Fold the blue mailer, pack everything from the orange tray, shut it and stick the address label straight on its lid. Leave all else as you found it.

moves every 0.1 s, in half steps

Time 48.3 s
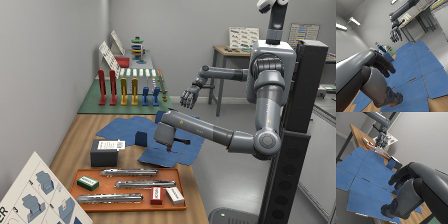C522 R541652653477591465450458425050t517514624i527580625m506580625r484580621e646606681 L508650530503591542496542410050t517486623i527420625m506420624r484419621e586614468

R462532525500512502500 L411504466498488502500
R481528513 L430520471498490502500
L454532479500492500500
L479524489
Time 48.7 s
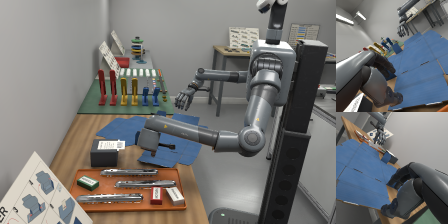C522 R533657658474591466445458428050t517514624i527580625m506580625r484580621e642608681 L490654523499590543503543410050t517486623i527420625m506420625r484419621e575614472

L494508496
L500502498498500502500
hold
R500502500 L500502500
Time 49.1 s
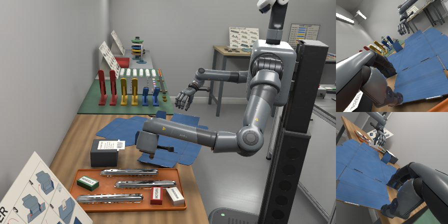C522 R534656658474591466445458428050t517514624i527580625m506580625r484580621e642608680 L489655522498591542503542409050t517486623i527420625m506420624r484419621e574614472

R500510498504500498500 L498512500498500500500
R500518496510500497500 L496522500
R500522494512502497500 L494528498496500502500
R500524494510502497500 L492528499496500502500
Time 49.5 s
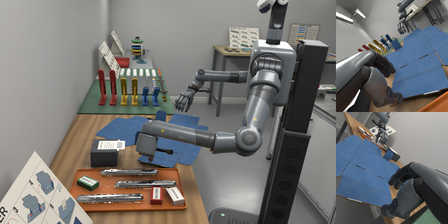C522 R534660657476593472444463426050t517514624i527580625m506580625r484580621e642608681 L488659522498591541503541409050t517486623i527420625m506420625r484419621e573615474

R500522494506500498500 L494526502
R497520490 L498526506498500500500
R495514486 L503518512
R495506484 L505508518
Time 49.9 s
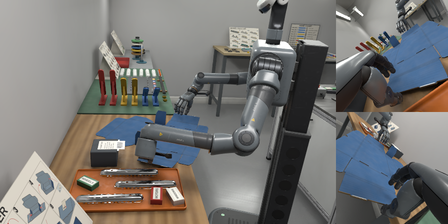C522 R533664655477594474443465425050t517514624i527580625m506580625r484580621e641609680 L487665523498592539503539408050t517486623i527420625m506420625r484419621e572616475

R497500490 L505502514
R500498496
Rt500502500
hold
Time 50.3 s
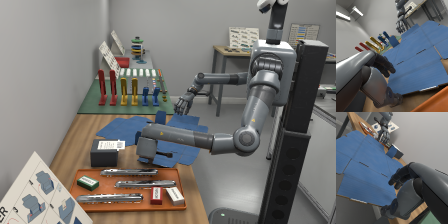C522 R533664654477594474443465425052t516512624i527580625m506580625r484580621e641609680 L488665525498592539503539408051t516488623i527420625m506420624r484419621e573616476

hold
R500500496t501503500 L502500504t501498500
R500500494 L502500506
R497500492t501504500 L503502508t502497500
R497500490500500500500 L503502508
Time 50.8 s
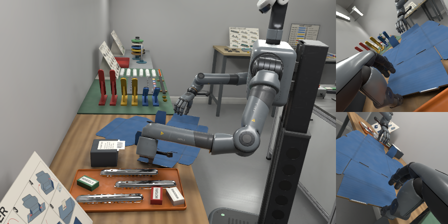C522 R532664653477594474443466425053t516511624i527580625m506580625r484580621e641609680 L488665525497592539503539408053t516490623i527420625m506420625r484419621e573616476

Rt502506500 Lt502494501
Lt503493501
Rt503509500 L502502504t503492500
Lt503491500
R498502496t503510499 Lt504490500
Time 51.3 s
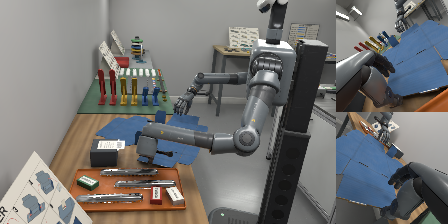C522 R532664653477594475443466425054t515509624i527580625m506580625r484580621e640609680 L488665526497592539503539408054t515491624i527420625m506420625r484419621e573616476

R494502498t504511499 L499502508t504489500
R488502501t504512499 L493502513
R478502505 L487502517502498500500t504488499
R471502512498498500500t503512500 L481502521t504487499
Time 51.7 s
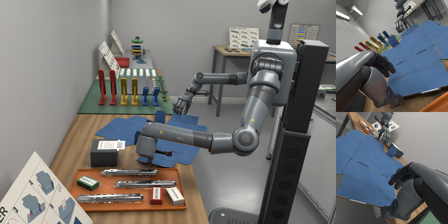C522 R531664654477594475443466425053t517511623i527580625m506580625r484580621e638609680 L487665526497592538503538408054t516490624i527420625m506420624r484419621e572616477

R465502516 L476502526502498500500
R461502517498498500500t503513500 L472502530t503487499
R459502517 L472502530502498500500t503487499
R459500517498498502500t503513499 L474502530t503486499
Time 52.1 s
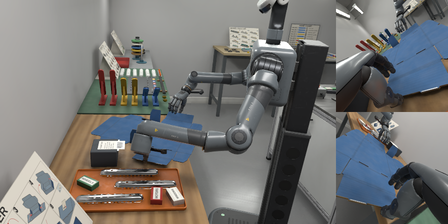C522 R523664659478594475445467424052t517512624i527580625m506580625r484580621e630610681 L481665530496592538504538408052t517489624i527420625m506420625r484419621e567616480

R465502514t503513499 L476502528502498500500
R471502510496498500500t503514499 L480502525t503486499
R478502503 L487502521t503485499
R484502499 L493502517504498500500
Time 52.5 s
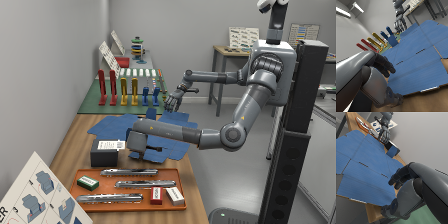C522 R517664663478594474446466423051t517512624i527580625m506580625r484580621e623610681 L477665534496593538505538408052t516489623i527420625m506420625r484419621e563616483

L497500512
Rt503514499 Lt504484499
hold
hold
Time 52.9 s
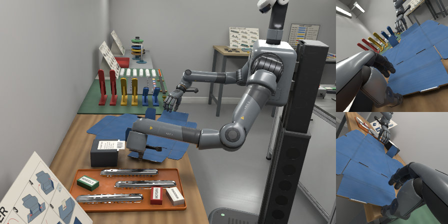C522 R516664664478594474446466423051t516512624i527580625m506580625r484580621e622610681 L476665534496592538506538408051t516488624i527420625m506420625r484419621e562616483

R497498488500500500500 L501496512498500500500t504484499
R499494482502500500500t503515499 L503488516494500500500t505484499
R499492480506500500500t504515499 L505482522488500503500
R497492480508500497500 L508482524484500505500e507492483
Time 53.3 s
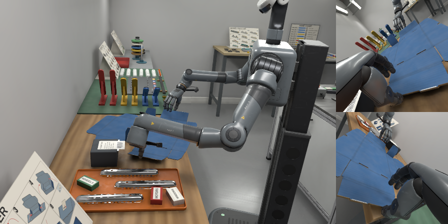C522 R516662663478595478445470422051t515513624i527580625m506580625r484580621e623609682 L476662535494595532505532405050t517487624i527420625m506420624r484419621e563616482

R494490476514500495500 L508484528482500505500
R494490474516500495500 L508486528482500505500
R495496480510500497500 L505494522490500503500
Rt506514499e498496504 L505502514
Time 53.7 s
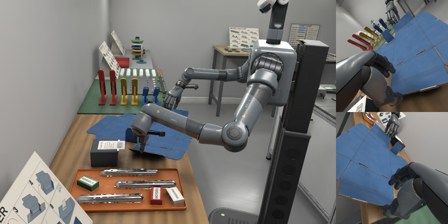C522 R516659660481598489445481419049t516514624i527580625m506580625r484580621e623607684 L477658538490598519504520402049t517486624i527420625m506420624r484419621e563613479

L503506510502500500500
Lt505486498
R497506488498500500500 L503504512500500500500
R495500478510500495500t505513498 L505498522490500503500
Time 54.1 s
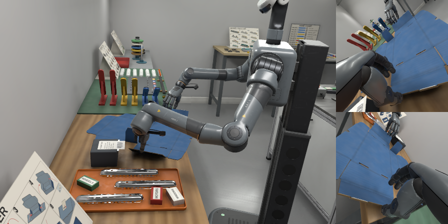C522 R516659660481598490445481419049t516514624i527580625m506580625r484580621e622606684 L477658538490598518504518402048t517485623i527420625m506420625r484419621e564613478

R492494466522500493500 L508494532478500505500
R491492461526500492500t505512499 L511492539474500506500t505488499
R491494459524502492500t505510499 L513492541476500506500
R487492463526502492500t502504500 L511492539476500508500t503492499
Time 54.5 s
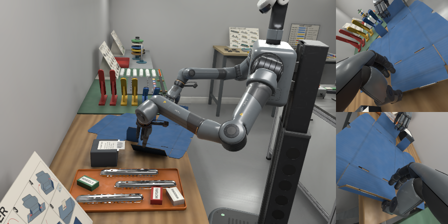C522 R514657654487599508444500417042t520522623i527580625m506580625r484580621e618604685 L479656544485599500503500400044t519481623i527420625m506420625r484419621e562612478

R492492466522500495500t501502500 L510494535478500507500t502494499
R503498490500500500500t500501500 L509502507500500500500t501495499
R515506517478500505500t499500500 L504508478522500493500t501497500
R520508533468500508500t499499500 L501512462531500490500t501498500
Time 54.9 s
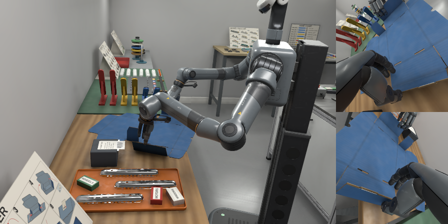C522 R514657652489599513444504417043t520520623i527580625m506580625r484580621e618604686 L480655546484599495503495400043t519480623i527420625m506420624r484419621e562612478

R520506535467500510500t499498500 L499508460535500490500t500499500
R521502543467500510500t499498500 L497504452535500490500t500501500
R525494546468500508500t499498500 L496496448532498492500t499502500
R540470531474500508500t499498500 L517470453526498494500t499503500
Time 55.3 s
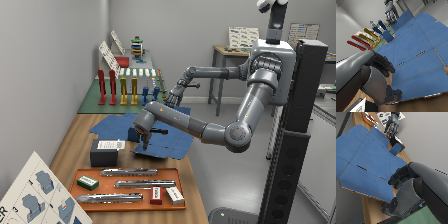C522 R520657660481597486445477420047t518517623i527580625m506580625r484580621e627604686 L480656536491597522504523403044t519481623i527420625m506420625r484419621e566613475

R557452506480500505500t499497500 L544450463520502495500t498505500
R566462473486490503500 L569460483516510495500
R569484447488480501500 L585484506512518493500t499503500
R564504434486476501500 L588502522512522493500
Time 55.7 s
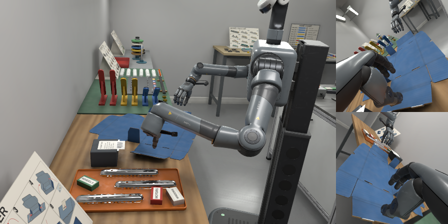C522 R531649657478594474449467420049t517514623i527580625m506580625r484580621e639602686 L492648532496594534501534406048t517485623i527420625m506420625r484419621e576613470

R559514430488476501500e529506490 L586510528512524493500
R554514434490478501500e523504490 L582512526510522495500
R546510445490482501500 L572508523508520495500
R528506466494488498500 L543506513
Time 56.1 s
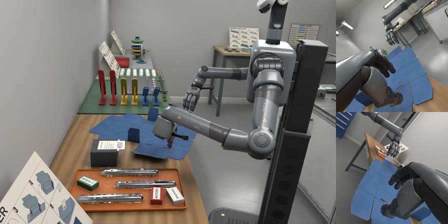C522 R543651643482591463463459416049t517514623i527580625m506580625r484580621e644604683 L510650538505591541487541410049t517486623i527420625m506420625r484419621e585614469

R509502487498496498500 L514504505502504498500
hold
hold
R508536501 L506534500
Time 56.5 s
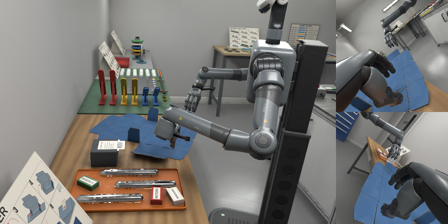C522 R545652640484591461466458416049t517514623i527580625m506580625r484580621e645604683 L513651539507591542484542411049t517486623i527420625m506420625r484419621e586615469

R516568503 L514568499500502500500
R514572503500502500500 L516570499
R510556503 L510554499
R508540501 L508540499
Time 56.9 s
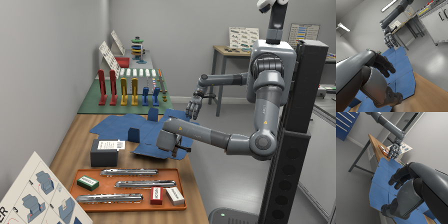C522 R548665640484591461465458416049t517514623i527580625m506580625r484580621e646608679 L516664539508591542483543411049t517486623i527420625m506420624r484419621e587617472

R506526500 L508528499
R502512494 L506514506
R497504486 L507506516t500502501
R493500480 L507506522
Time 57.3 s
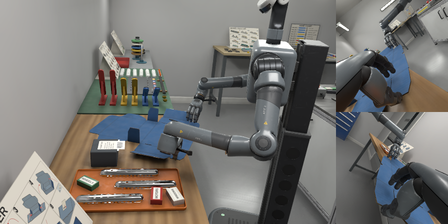C522 R549669639484591461465458416050t517513623i527580625m506580625r484580621e645610678 L517667540507591541483542411048t516484623i527420625m506420625r484419621e588618473

R493500480 L505506520t501503501
R493498486 L505508516
Rt500504500
Rt500506500
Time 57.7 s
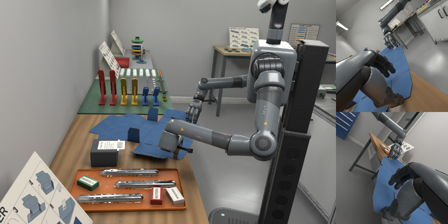C522 R548669636484591462465458416055t516508623i527580625m506580625r484580621e645610678 L518666542507591540483541410052t516489624i527420625m506420624r484419621e588618473

Rt501508500 Lt501498500
Rt501509500 Lt501497500
R494500498t501510500 L498512506
R490500501t501510500 L495512508t501496500
R486500501t501511500 L491510511
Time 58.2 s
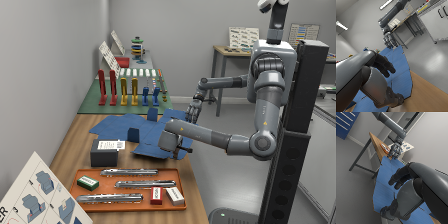C522 R547669637484591462465459416054t516509624i527580625m506580625r484580621e644610678 L517667542507591540483540410052t518489623i527420625m506420625r484419621e588618473

R484500499t501511500 L487510511t499495500
R484500499t501512499 L487510511
R486500497t502513499 L491510509t497495501
R492494497t502514499 L494504506
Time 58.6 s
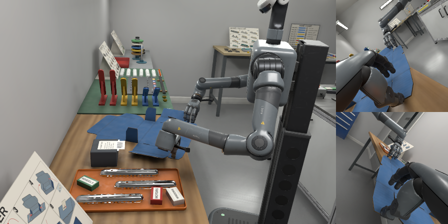C522 R545669638484591462465459416054t516510624i527580625m506580625r484580621e642611678 L515667543507591540483540410051t519488623i527420625m506420625r484419621e585619474

R496488494 L496500506
R495488492500500500500t502515499 L499496508502502500500t497495500
R497488492 L501492508
R499486492502500500500t502514498 L503488508500500500500t499491499
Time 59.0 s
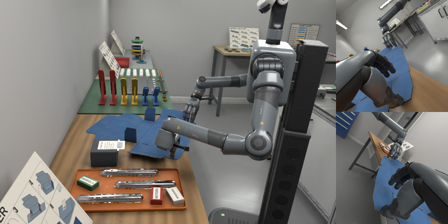C522 R544667638484592463465460416051t516512624i527580625m506580625r484580621e642610679 L514666544508592539483540410055t515492624i527420625m506420625r484419621e585619474

R499484490504500498500 L503484510498500502500t501489499
R499484488506500498500t502513498e495486514 L505482512494500502500t502487499
R497484486508500497500 L505484514492500503500t503485499
L505490512t504484499
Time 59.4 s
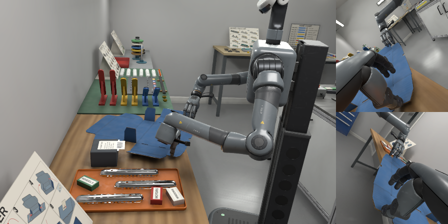C522 R544664637486594469464466413050t516514623i527580625m506580625r484580621e642607682 L514663545505594534483534408056t514493624i527420625m506420625r484419621e585618472

R499496492500500500500t503512499 L505496510500502500500t504483499
Lt504481499
L503498508t505481498
Lt505480498
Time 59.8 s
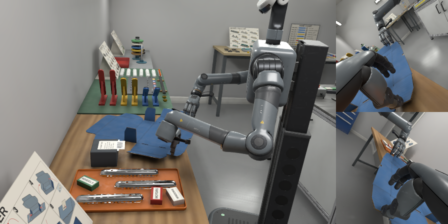C522 R544663637486594470464467413051t517513624i527580625m506580625r484580621e642606682 L515662545505594533482533407055t515492623i527420625m506420624r484419621e585617472

Lt505479498
Lt504479498
Rt502514499 Lt504479498
R495496486502500498500t502515498 L505494510498500500500t504479497
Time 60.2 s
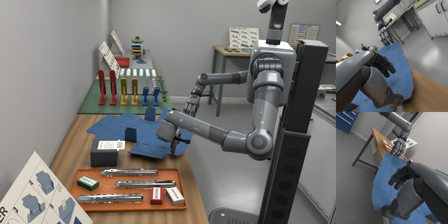C522 R544663637486595470464467413052t517511624i527580625m506580625r484580621e642606682 L514662544505595532482532407052t516489624i527420625m506420625r484419621e585617472

R490488475512500495500 L503486514488500503500t504479497
R490480467520500495500t503517498 L505480520482500505500t504479497
R490480465522500495500 L508478528478500507500
R491482462522500493500t503521498 L510480533476500508500
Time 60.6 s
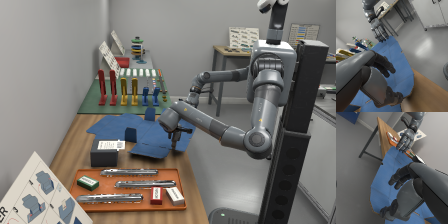C522 R542659633491599487463484408056t517508623i527580625m506580625r484580621e638603685 L515657547500599516481516403049t518485623i527420625m506420625r484419621e582615470

R489482461522500493500t503522498 L513484537476500506500
R489484459520502493500t503524498 L513486537480500505500
R489488461518502495500t503525498 L513488537484500505500t502482498
R497488488500500500500t503526497 L503488510498500500500t502483498
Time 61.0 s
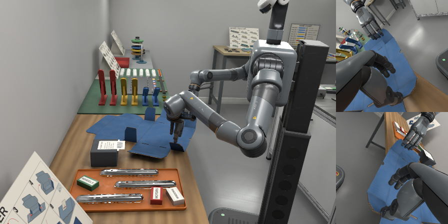C522 R541655628496600503462501407054t516509624i527580625m506580625r484580621e629603686 L517654552495600501480500402048t518485623i527420625m506420625r484419621e576613470

R510484529476500506500 L490488469520500493500
R518502559463500511500t503521497 L480504441535500488500
R519530567461500513500t501505499 L479528433541500487500t499502501
R516552555461500513500t498487502 L484552447539500487500t498513502
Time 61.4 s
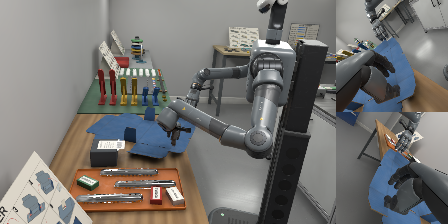C522 R544657638489597479463476410032t519532621i527580625m506580625r484580621e640600687 L513656541503597524481525405036t519472622i527420625m506420624r484419621e582613468

R509566538461500511500t497482503 L488568467537500487500t498515502
R503556520472500508500t498485502 L493554484528500492500t498511501
R500526506488500503500 L496526494t499506500
R502506500498500500500 L500504498502500500500
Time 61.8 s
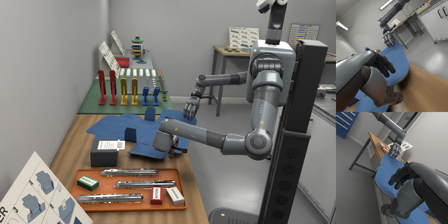C522 R545666641484591463465460416049t517515624i527580625m506580625r484580621e642607681 L512665539507591540482540410049t517486624i527420625m506420624r484419621e584617472

hold
hold
hold
R493496480498500500500 L507496522502500498500
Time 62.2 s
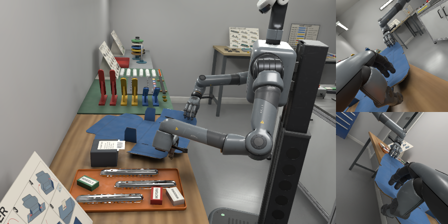C522 R545666641484592463465460416049t517514624i527580625m506580625r484580621e642607681 L512665539507591540483540410050t517486624i527420625m506420625r484419621e584617472

R487490459 L515488541
R487472451510500497500 L517470547490500503500
R487456453524500494500 L515456545476500508500
R484456445532500492500 L518456555469500510500
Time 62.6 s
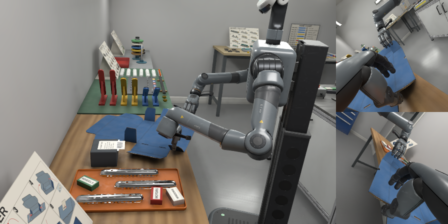C522 R542660631487594470464467413050t517513624i527580625m506580625r484580621e639606683 L515659548506594533482533407050t517487624i527420625m506420624r484419621e584617471

R482466435535500490500 L520466565465500512500
R477484427535500490500 L521484573465500510500
R477500425533502490500 L521500575467500510500
R479516431530502492500 L521516567471500510500
